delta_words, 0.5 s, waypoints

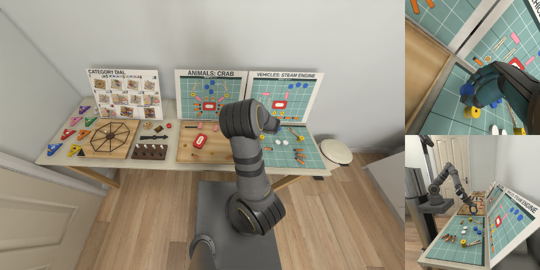R 301 635 455, 0 100 0, 27 0 96, 24, tips 13 20 105, 18 56 105, 4 56 105. Base. Camera 700, 0 83 56, 100 0 0

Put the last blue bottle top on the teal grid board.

R right 136 down 4 tipaway 0 close 15t502514496i498492498m500496499
